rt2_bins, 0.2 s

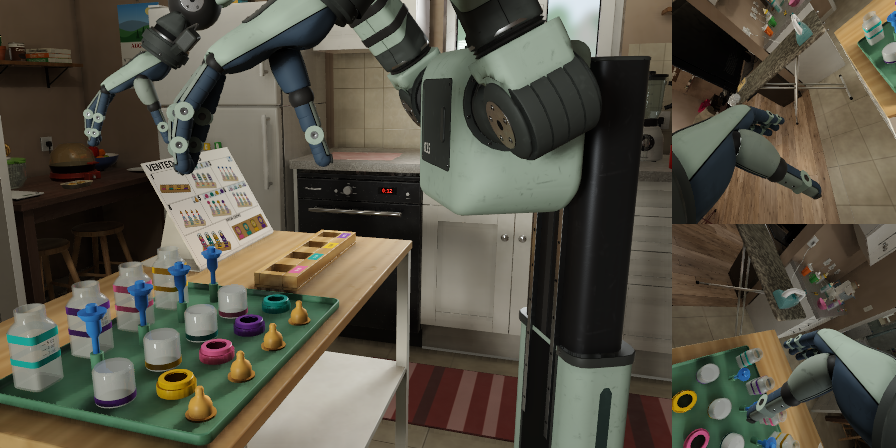R 562 11 379, 0 0 -100, 100 0 0, 81, tips 13 -10 103, 18 89 104, 3 90 105, -11 90 102. L 386 412 394, 0 0 -100, -100 0 0, 81, tips 13 10 103, 18 -89 104, 3 -90 105, -11 -90 102. Base. Camera 379 854 442, -11 -97 -23, -99 12 -1

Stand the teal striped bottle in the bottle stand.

0 128 128 128 128 128 128 0 128 128 128 128 128 128 128 128 128 128 128 128 128 128 128 128 128 128 0 128 128 128 128 128 128 128 128 128 128 128 128 133 153 144
